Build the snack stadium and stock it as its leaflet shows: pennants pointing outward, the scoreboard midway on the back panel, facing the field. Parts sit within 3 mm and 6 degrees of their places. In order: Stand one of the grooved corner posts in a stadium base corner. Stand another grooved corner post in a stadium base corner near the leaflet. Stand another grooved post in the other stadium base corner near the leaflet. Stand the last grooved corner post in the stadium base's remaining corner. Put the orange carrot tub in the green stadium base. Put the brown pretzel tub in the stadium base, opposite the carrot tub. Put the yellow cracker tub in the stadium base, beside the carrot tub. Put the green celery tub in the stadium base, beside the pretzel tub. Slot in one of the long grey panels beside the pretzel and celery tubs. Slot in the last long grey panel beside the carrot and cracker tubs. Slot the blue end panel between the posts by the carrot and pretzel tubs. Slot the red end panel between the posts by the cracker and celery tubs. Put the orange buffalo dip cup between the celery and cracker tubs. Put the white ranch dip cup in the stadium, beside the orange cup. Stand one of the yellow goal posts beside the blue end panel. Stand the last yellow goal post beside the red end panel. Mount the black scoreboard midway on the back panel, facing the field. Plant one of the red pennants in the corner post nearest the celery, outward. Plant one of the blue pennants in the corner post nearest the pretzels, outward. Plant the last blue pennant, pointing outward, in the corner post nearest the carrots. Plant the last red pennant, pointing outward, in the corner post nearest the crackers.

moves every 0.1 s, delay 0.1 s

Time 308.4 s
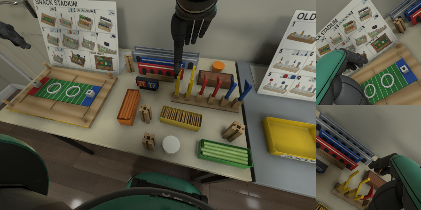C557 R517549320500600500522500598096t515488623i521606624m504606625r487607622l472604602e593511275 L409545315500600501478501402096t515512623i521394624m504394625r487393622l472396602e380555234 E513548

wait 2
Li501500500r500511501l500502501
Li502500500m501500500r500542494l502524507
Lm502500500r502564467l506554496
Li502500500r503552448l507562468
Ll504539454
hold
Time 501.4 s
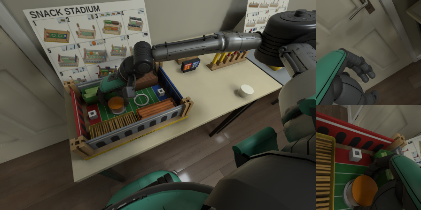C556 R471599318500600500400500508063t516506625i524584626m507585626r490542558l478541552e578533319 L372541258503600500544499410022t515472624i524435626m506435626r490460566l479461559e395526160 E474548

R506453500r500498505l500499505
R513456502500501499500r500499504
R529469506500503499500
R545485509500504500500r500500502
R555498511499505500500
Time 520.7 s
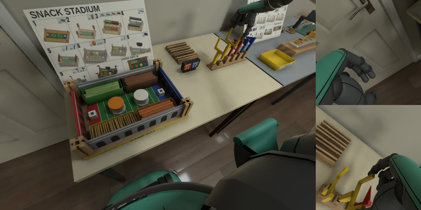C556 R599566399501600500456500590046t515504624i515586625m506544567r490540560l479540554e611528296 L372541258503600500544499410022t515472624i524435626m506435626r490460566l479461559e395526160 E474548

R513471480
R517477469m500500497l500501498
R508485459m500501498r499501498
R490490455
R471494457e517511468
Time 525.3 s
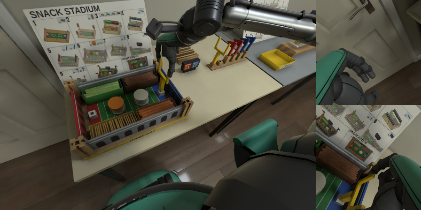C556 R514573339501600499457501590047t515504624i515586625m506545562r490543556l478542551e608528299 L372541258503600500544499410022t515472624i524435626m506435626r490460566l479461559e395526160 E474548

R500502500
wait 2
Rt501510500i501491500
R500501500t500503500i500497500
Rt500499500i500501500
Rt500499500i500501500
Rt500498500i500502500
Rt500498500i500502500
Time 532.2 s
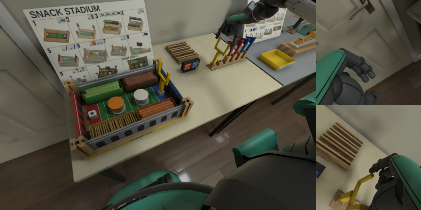C556 R588577395501600500456500590055t515499624i515594626m506544574r490540566l478539560e614530292 L372541258503600500544499410022t515472624i524435626m506435626r490460566l479461559e395526160 E474548

Rt500505500i500496500
Rt500505500i500496500
Rt500505500i500496500
Rt500505500i500496500
Rt500501500i500501500
Rt500504500i500497500
Rt500508500i500492500m500500497r500500498l501501498
Rt501512500i501487500r500500497
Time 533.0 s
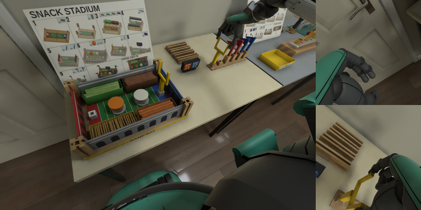C556 R588577395501600500456500590046t515505624i515590625m506544574r490540566l478539560e614530292 L372541258503600500544499410022t515472624i524435626m506435626r490460566l479461559e395526160 E474548

R500494500m500500497l501501497
R500484499t501513500i501487500m500500497r500500497
R500474499m500500497r500500497l500500498
R500470499t500513500m500500497l500500498
R500469500m500500497r500500497l500500498
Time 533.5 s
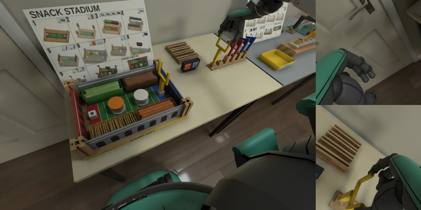C556 R588570394501600500456500590045t515506624i515588625m506544569r490540561l479540556e614530292 L372541258503600500544499410022t515472624i524435626m506435626r490460566l479461559e395526160 E474548

R500469500
R499468500m500500497r500501497l500501498
R498468499
R492468497m500500497l500501498
R482470494m500501498r499501498l500501498
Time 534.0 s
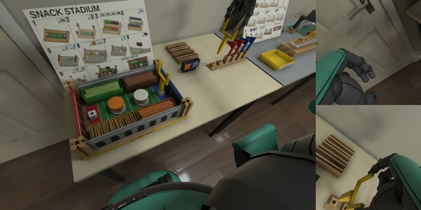C556 R588555394501600500456500590045t515506625i515588625m506544565r490541558l479541553e612528294 L372541258503600500544499410022t515472624i524435626m506435626r490460566l479461559e395526160 E474548

R468476489
R456487485
R449495482r500502499
R447500482
R446500481
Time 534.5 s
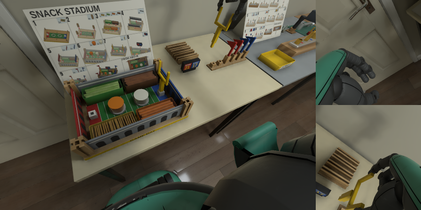C556 R568546388501600500456500590045t515507625i515588625m506545563r490542556l478542551e612527296 L372541258503600500544499410022t515472624i524435626m506435626r490460566l479461559e395526160 E474548

R446501479
R447500477e495496508
R449501474
R450500472
R451501470
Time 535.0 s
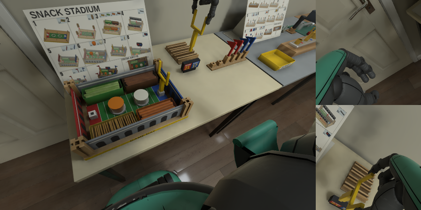C556 R544547378501600501456500590045t515507625i515588625m506545563r490543556l478542551e609526298 L372541258503600500544499410022t515472624i524435626m506435626r490460566l479461559e395526160 E474548

R452500469
R454500467
R455501466e483494515
R455501464e482492515
R455500463
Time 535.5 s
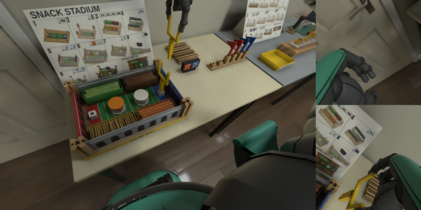C556 R517547360501600501457500590045t515507625i515588625m506545563r490543556l478542551e601524306 L372541258503600500544499410022t515472624i524435626m506435626r490460566l479461559e395526160 E474548

R456500463
R456501464
R456501464
R456500464
R456500464e459487516
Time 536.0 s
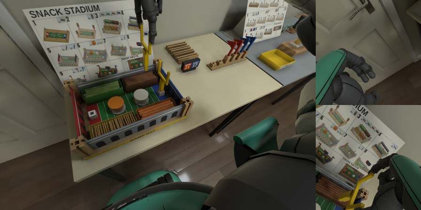C556 R494547342501600501457500590045t515507625i515588625m506545563r490543556l478542551e585521316 L372541258503600500544499410022t515472624i524435626m506435626r490460566l479461559e395526160 E474548

R456500464
R456500464
R456502463
R456501464
R456501464e448490502
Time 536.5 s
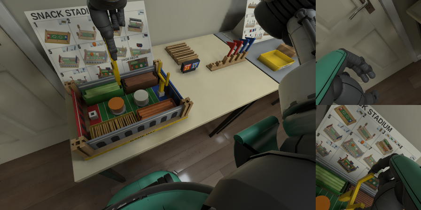C556 R473549325501600501457500590045t515507625i515588625m506545563r490543556l478542551e565518322 L372542258503600500544499410022t515472624i524435626m506435626r490460566l479461559e395526160 E474548

R457503465e447489497
R462513469e455495496
R471525476
R482534485499500500500
R493532494
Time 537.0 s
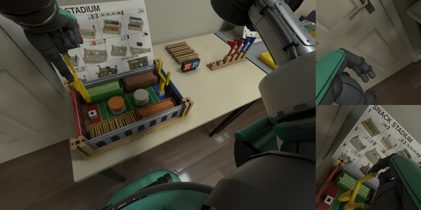C556 R453555308501600501457500590045t515507625i515588625m506545563r490543556l478542551e540516321 L372541258503600500544499410022t515472624i524435626m506435626r490460566l479461559e395526160 E474548

R499523499
R501511500
hold
hold
hold
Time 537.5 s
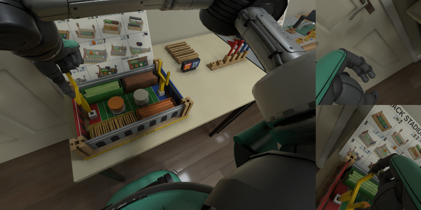C556 R451563307501600500457500590045t515507625i515588625m506545563r490543556l478542551e539519321 L372541258503600500544499410022t515472624i524435626m506435626r490460566l479461559e395526160 E474548

R500504501501500500500
R500507502
R500509502
R500507501
hold
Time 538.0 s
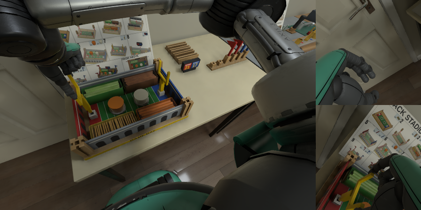C556 R451565308501600501457500590045t515507625i515588625m506545563r490543556l478542551e539520321 L372541258503600500544499410022t515472624i524435626m506435626r490460566l479461559e395526160 E474548

hold
hold
R500503500
R501506500
R501509500
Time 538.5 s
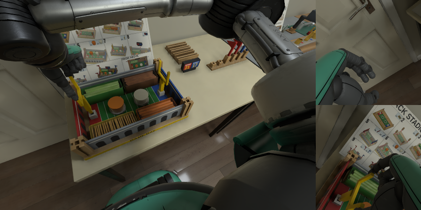C556 R451567308501600501457499590045t515507625i515588625m506545563r490543556l478542551e539520321 L372541258503600500544499410022t515472624i524435626m506435626r490460566l479461559e395526160 E474548

R500510500
R500512500
R500511499
R500507499t501512500
hold
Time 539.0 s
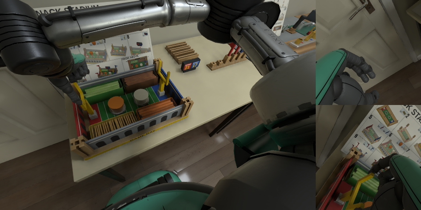C556 R451572308501600501456500590045t515507625i515588625m506545563r490543556l478542551e539523321 L372541258503600500544499410022t515472624i524435626m506435626r490460566l479461559e395526160 E474548

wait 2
R501500500t501506500i500494500
Rt499500500i500499500
R500501500t500499500i500501500
Rt500498500i500502500
Rt500498500i500502500
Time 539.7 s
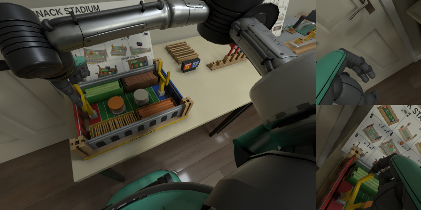C556 R451573308501600501457499590048t515505624i515590625m506545563r490543556l478542551e539524322 L372541258503600500544499410022t515472624i524435626m506435626r490460566l479461559e395526160 E474548

Rt500497500i500503500
Rt500492500i500508500m500499504r500498504l501498502
Rt500491500i500508500m500498507l501497503
Rm500498508r500498507l500498505
Rm500500506l500499504
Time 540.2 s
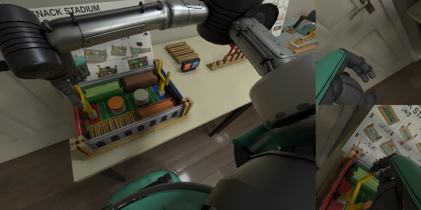C556 R451573308501600501457499590059t515497625i515598625m506544567r490541559l479540553e539524322 L372541258503600500544499410022t515472624i524435626m506435626r490460566l479461559e395526160 E474548

Rm500501504r500500503
R501499500m500501503r500500502l501500502
R501498500r500500502
R500497500r500500502l500500502
R500493500r500500502l500500502
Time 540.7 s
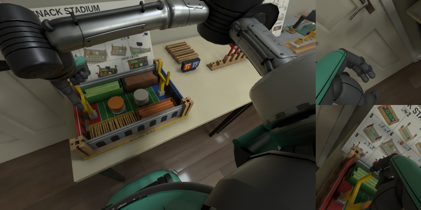C556 R451573308501600501456499590063t515494624i515600625m506544574r490541564l479539558e539523322 L372541258503600500544499410022t515472624i524435626m506435626r490460566l479461559e395526160 E474548

R500487500e501491499
R500482500
R500480500
R500485500
R500492500
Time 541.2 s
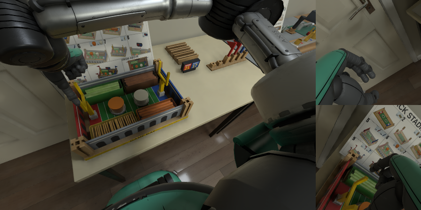C556 R451566308501600501456499590063t515494624i515600625m506544574r490541566l479539559e539520321 L372541258503600500544499410022t515472624i524435626m506435626r490460566l479461559e395526160 E474548

hold
hold
hold
R505489503t500505500i500494500
R511479508t500511500i500488500
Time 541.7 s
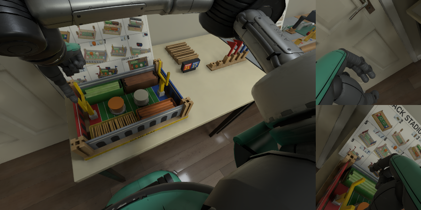C556 R451565308501600501456500590063t515494625i515599625m506544574r490541566l479539559e539520321 L372541258503600500544499410022t515472624i524435626m506435626r490460566l479461559e395526160 E474548

R525481519t500511500i500488500
R538491529t500510500i500489500e546499504
R546499534t500511500i500488500e556502502
R547500535t500511500i500488500
R546500535t500510500i500495500
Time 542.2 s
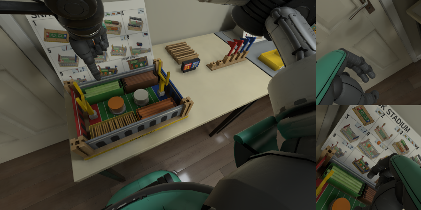C556 R470558322501600501456499590033t515513625i515578625m506544574r490541566l479539559e562519322 L372541258503600500544499410022t515472624i524435626m506435626r490460566l479461559e395526160 E474548

R545500536t500508500i500495500
R546501535500501500500t500501499i500495499
R546501535t500499500i500498500e550507482
R546501536t500499500e547505479
R546500536t500505500i500496500m500500499r500500499
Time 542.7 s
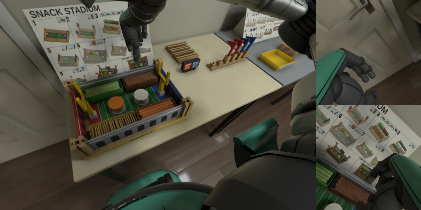C556 R494559340501600501457499590027t515517625i515574625m506544574r490541566l479539559e588523315 L372541258503600500544499410022t515472624i524435626m506435626r490460566l479461559e395526160 E474548

R546501535t500502500i500499500m500500501r500499500
R546500535501500500500t500503500i500497500m500500501
R546501535t499500500i500502500m500500501r500500501
R546501536t499500500
R546501536t500499500
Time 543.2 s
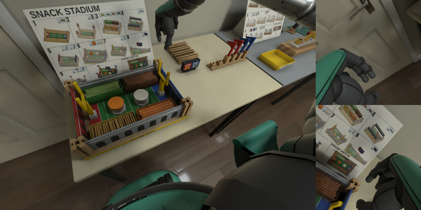C556 R517560358501600501457499590023t515521624i515573625m506543575r490540566l479539559e605527303 L372541258503600500544499410022t515472624i524435626m506435626r490460566l479461559e395526160 E474548

R546500535
R546500535
R546500535
R546502535500501500500
R544505534
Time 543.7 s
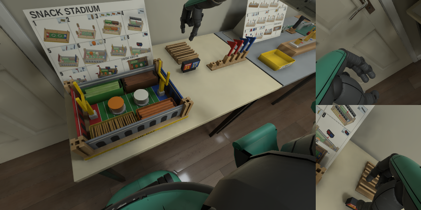C556 R539560374501600501457500590024t515520624i515573625m506543575r490540566l479539560e610528297 L372541258503600500544499410022t515472624i524435626m506435626r490460566l479461559e395526160 E474548

R538515530
R530527524
R518538514
R508544506
R501547501
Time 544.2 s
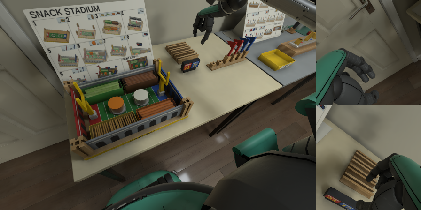C556 R554573386501600500457500590024t515520624i515574625m506543575r490540566l479539560e612530295 L372541258503600500544499410022t515472624i524435626m506435626r490460566l479461559e395526160 E474548

R500546500
R499540500
R500531500
R500518499
hold
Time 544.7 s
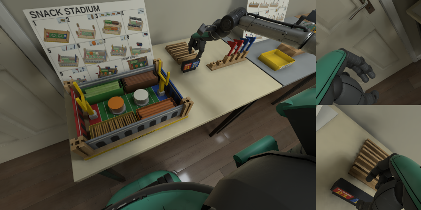C556 R554593386501600501457500590024t515520624i515574625m506543575r490540566l479539560e612533295 L372541258503600500544499410022t515472624i524435626m506435626r490460566l479461559e395526160 E474548

hold
R500499500
R500501501
R500509502
R500517502499500500500
R500521501
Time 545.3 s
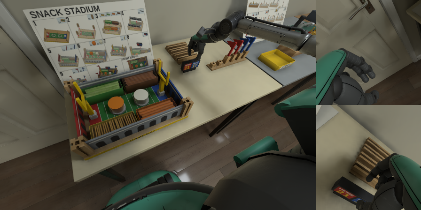C556 R554596386501600501457500590024t515520624i515574625m506543575r490540566l479539560e611534296 L372541258503600500544499410022t515472624i524435626m506435626r490460566l479461559e395526160 E474548

R500520501
R500513500
hold
hold
Rt500503500i500498500
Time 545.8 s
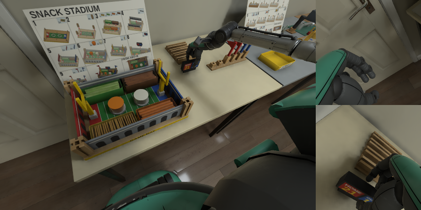C556 R554602387501600500457500590024t515520624i515573625m506543575r490540566l479539560e610535297 L372541258503600500544499410022t515472624i524435626m506435626r490460566l479461559e395526160 E474548

Rt500506500i500496500
Ri500496500
Rt500505500i500496500
Rt500504500i500496500
Rt500504500i500496500
Rt500504500i500495500
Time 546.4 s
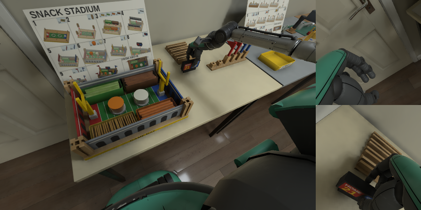C556 R554602387501600500457500590014t515527625i516568625m506543575r490540566l479539560e610535297 L372541258503600500544499410022t515472624i524435626m506435626r490460566l479461559e395526160 E474548

Rt500504500i500495500
Rt500504500i500495500
Rt500505500i500495500
Rt500503499i500497499
Rt501508497i501492497m500500498r500500498l500500499
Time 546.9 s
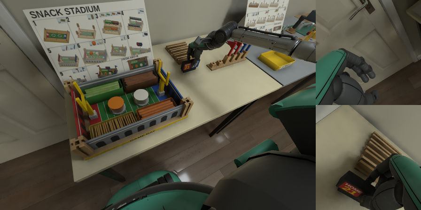C556 R554602387501600500457500590007t515531625i515563626m506543575r490540566l479539560e610535297 L372541258503600500544499410022t515472624i524435626m506435626r490460566l479461559e395526160 E474548

Rt501513495i502487495m500500497r500500497l501500497
Rt501515495i502487495
R500497500i502487496m500500497r500500497l501501497
R500487500t501514496m500500497r500500497l501500497
R501475500m500500497
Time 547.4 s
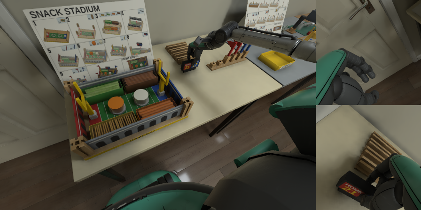C556 R554600387501600500457500590006t515532624i516562625m506544571r490540562l479540556e610535297 L372541258503600500544499410022t515472624i524435626m506435626r490460566l479461559e395526160 E474548

R501466500m500500497r500500497l500500498
R500462499
R500460499m500500497r500501497l500501498
R500459500
R498459499m500500497r500501498l500501498
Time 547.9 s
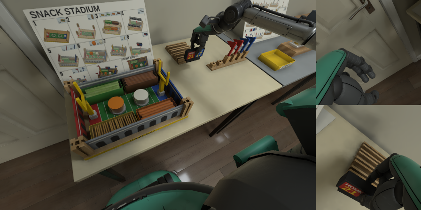C556 R555582387501600500457500591006t515532624i516562625m506544566r490541558l479540553e612532295 L372541258503600500544499410022t515472624i524435626m506435626r490460566l479461559e395526160 E474548

R493460497
R481466491m500500497r499501498l500501499
R467474485
R456486480500499500500
R450495478m500501499r500502499e489498513
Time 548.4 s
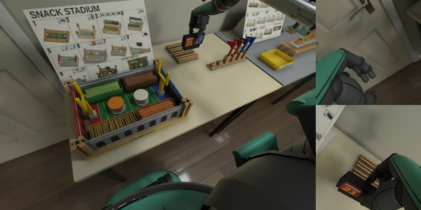C556 R542567381501600501457500590006t515532624i516562625m506544563r490542556l478541551e609531298 L372541258503600500544499410022t515472624i524435626m506435626r490460566l479461559e395526160 E474548

R448500477
R448500476
R448501476499500500500
R448500476
R448500476
